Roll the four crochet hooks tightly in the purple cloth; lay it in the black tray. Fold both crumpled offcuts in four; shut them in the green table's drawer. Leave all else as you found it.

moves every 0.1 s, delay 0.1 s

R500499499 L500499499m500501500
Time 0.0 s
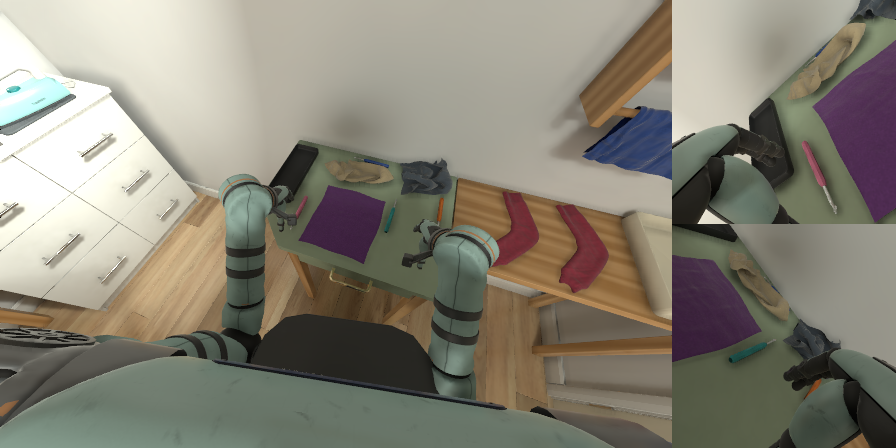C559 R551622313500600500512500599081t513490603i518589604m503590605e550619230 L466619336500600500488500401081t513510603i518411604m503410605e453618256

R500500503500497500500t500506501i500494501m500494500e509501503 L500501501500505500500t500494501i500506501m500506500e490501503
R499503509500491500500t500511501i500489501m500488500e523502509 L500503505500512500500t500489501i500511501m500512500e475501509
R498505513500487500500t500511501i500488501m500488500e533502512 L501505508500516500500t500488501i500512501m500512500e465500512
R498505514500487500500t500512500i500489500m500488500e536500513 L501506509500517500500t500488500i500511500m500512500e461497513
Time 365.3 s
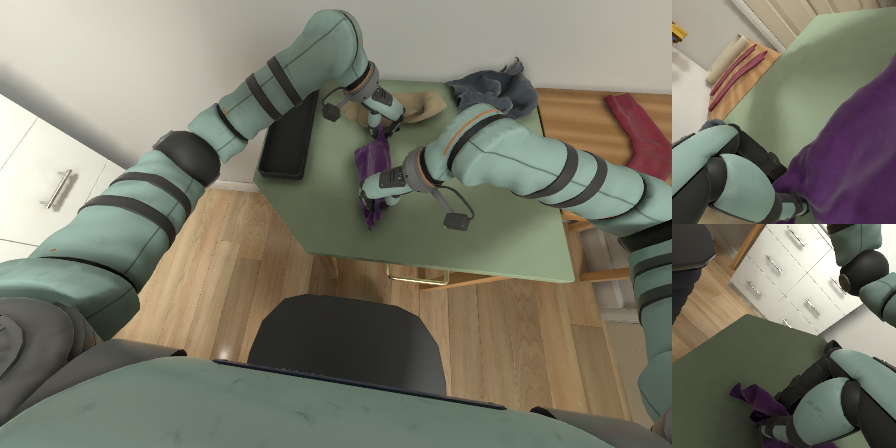C570 R516596297500600499401500515000t513530605i517542605m503542607e607568274 L522596338501600500400501508000t512471606i518459605m504460605e439570305

Li499507497
Lt501488496
hold
Lt501488496
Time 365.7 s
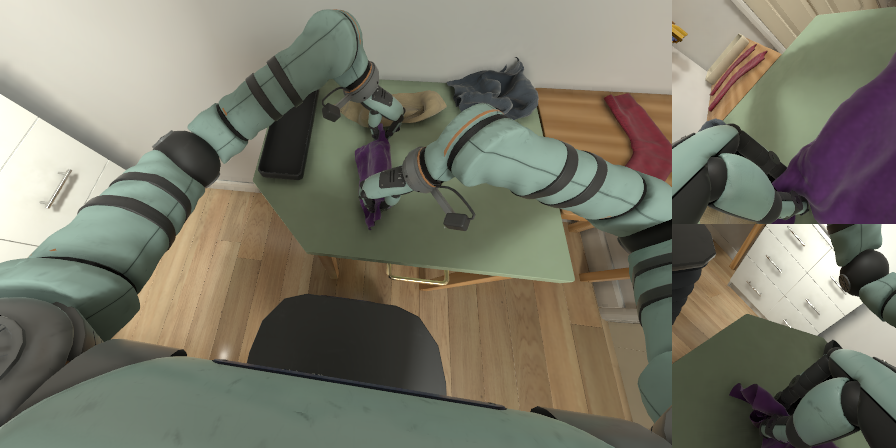C570 R516596297500600499401500515000t513530605i517542605m503542607e607568274 L522596338501600500400501508000t512470606i518458605m504459606e439570305

hold
R499497499 L499498499500500499500
R497495499500500498500 L497495499500500498500
R495493500500500497500 L495492499500500496500
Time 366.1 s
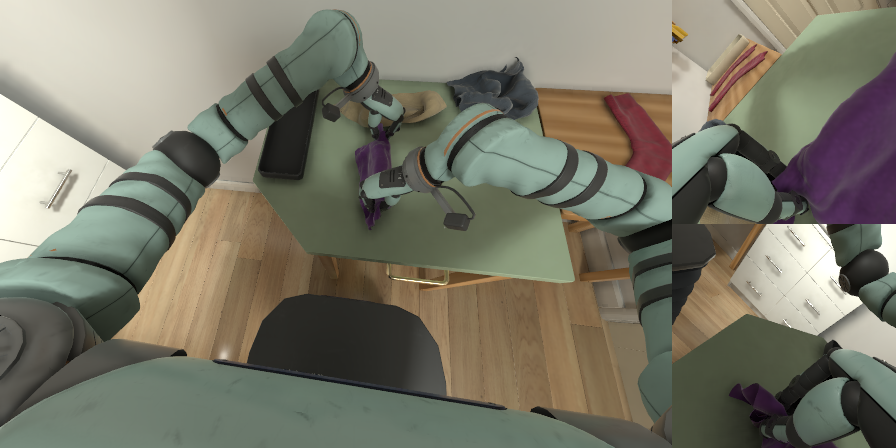C570 R516596296500600499401500515000t513530605i517542605m503542607e607568274 L522596338502600500400502508000t512470605i518458605m504459606e438570305

R494492500499500496500e491495510 L494492500500500495500t501490497i499507497
R494491500499500496500 L494492500499500495500
R494491500500500496500 L494491499499500496500
R494492499500500496500 L494492499500500496500i499507498
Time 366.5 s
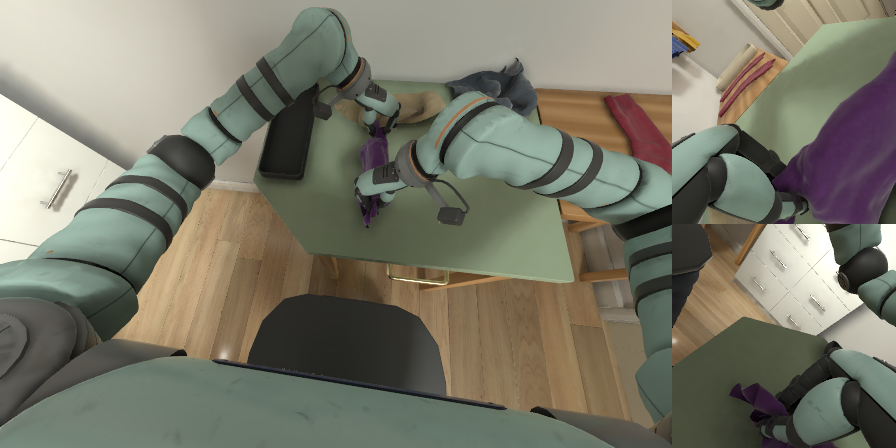C570 R514593297505600499401505515000t513530605i517542605m503542607e604565279 L520593338508600499401509508000t512470605i518458605m504459606e436571304

R492494500499500496500 L491495500500500495500
R489497501499500496500 L489497501500500495500
R488497501500500496500 L488497501499500495500
R488497500500500495500 L488497500499500495500
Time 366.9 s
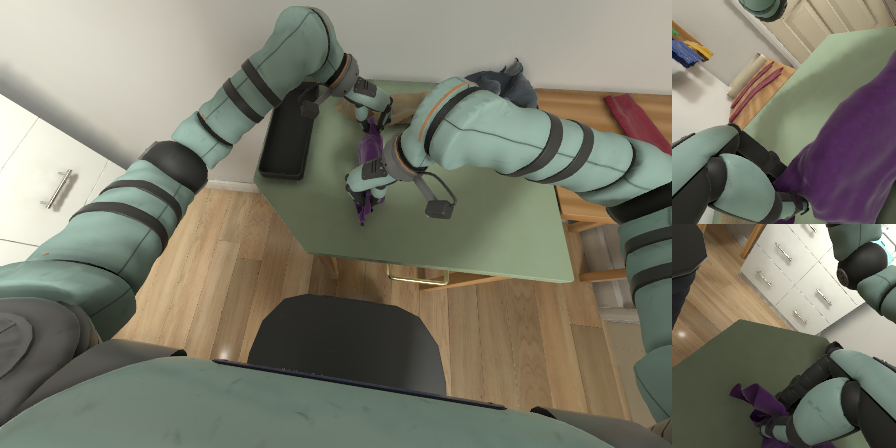C570 R511591297511599498402512515000t513530605i517542605m503542607e599561284 L517591338515599499402515508000t513470605i519458605m504459606e431573302

R488497500499500495500 L488497500500500495500
R488497500499500496500 L488497500500500495500
R489497500500500496500 L488497500499500495500
R489497501500500496500 L488497501499500495500
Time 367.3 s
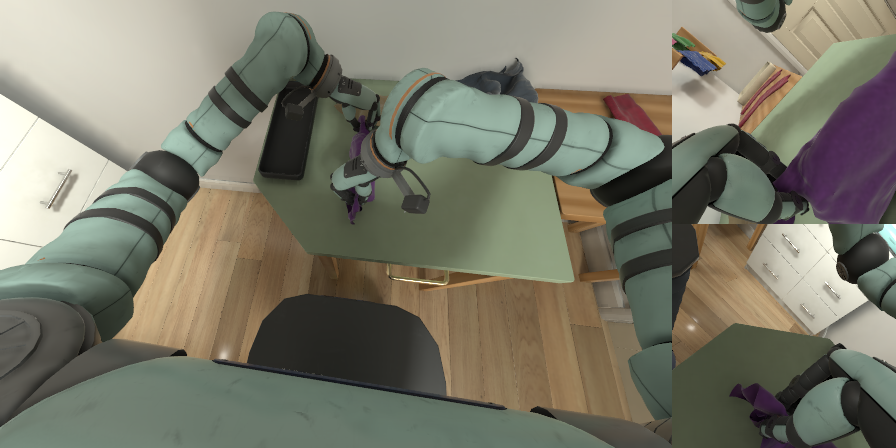C570 R506591298518598497403519515000t513530605i517542605m503542607e592557289 L512591339523597498403523508000t513470605i519458605m504459606e427576300

R489497501499500496500 L489498500499500495500
R489497500499500496500 L490498500500500496500
L494498500
L498498499500500499500
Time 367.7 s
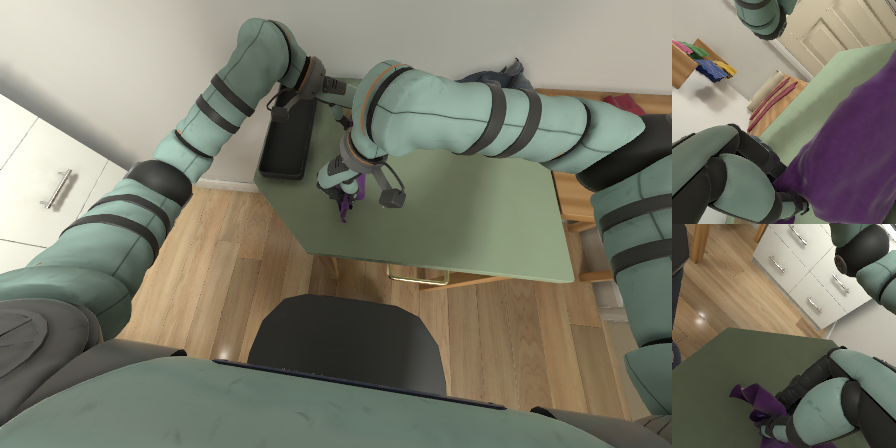C570 R502590298525597496404525514000t513530605i517542605m503542607e585553293 L508590339530595497405530508000t513470605i519458605m504459606e423578297

R501499499501500500500
L501498499
R500498499
hold
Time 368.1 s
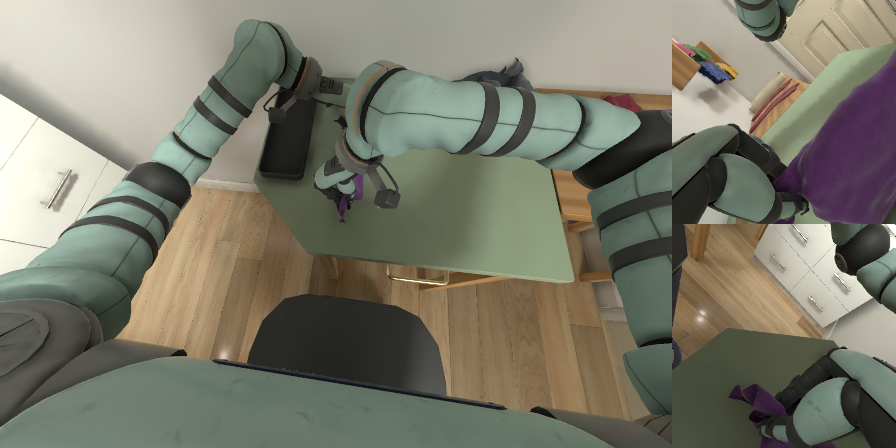C570 R501590298525597496404526514000t513530605i517542605m503542607e584553293 L507590339531595497405531508000t513470605i519458605m504459606e422578297

hold
R491499500500500499500 L491499500500500499500
R481500502499500498500 L481499501500500498500
R476500502499500498500 L476499501500500498500
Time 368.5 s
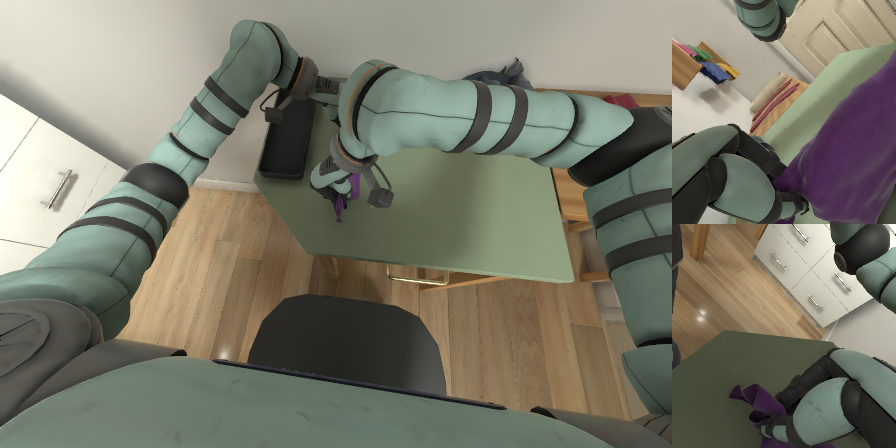C570 R498590299526596496405527514000t513530605i517542605m503542607e582553294 L504590340532595497406532508000t513470605i519458605m504459606e421579296

R477500502500500498500 L477500502500500498500
R481500505 L481501505e494503496
R485500507 L485500507
R486500508 L486501508
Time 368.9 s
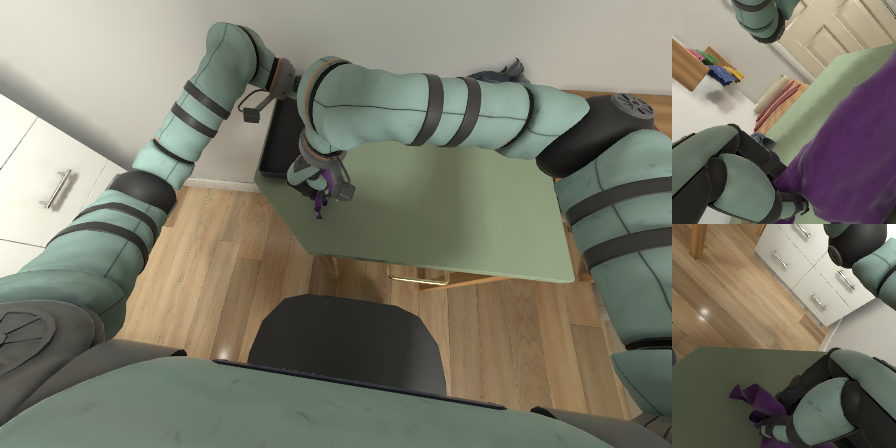C570 R489591301529596495405529514000t513530605i517542605m503542607e572551297 L495591342534594497406534508000t513470605i519458605m504459606e416579293

R486500508e484506501 L486500509
R486501508 L486500508
R487501509 L486501509
R490500513 L490500513
